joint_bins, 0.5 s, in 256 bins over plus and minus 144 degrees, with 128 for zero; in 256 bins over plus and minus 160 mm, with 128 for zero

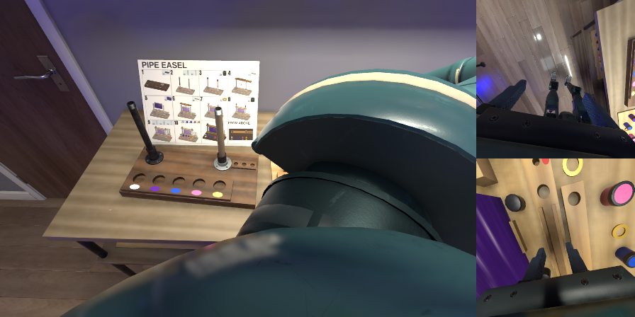R joints 71 126 -116 99 -83 48 -64, 72 -626 71, 0 0 -100, -53 85 0, 40. L joints 105 49 -85 118 -74 99 -109, 376 180 337, 0 0 -100, 0 -100 0, 110. Torso joints 497. Base. Head -56 48. Camera 73 -65 583, 37 -55 -74, -83 -56 0

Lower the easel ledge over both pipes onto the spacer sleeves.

129 127 126 127 128 127 128 93 128 128 128 128 128 128 128 255 126 128 128 128 128 128
